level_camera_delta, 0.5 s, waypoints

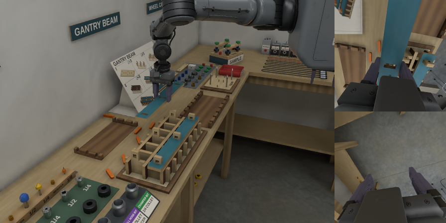R 830 621 1527, 0 100 0, 85 0 -52, 94. L -26 547 1193, -1 100 0, 91 0 -41, 50. Base. Camera 1551, 0 46 89, 100 1 0

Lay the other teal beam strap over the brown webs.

R500500500500500500500 L480447322500500500490 B500500500
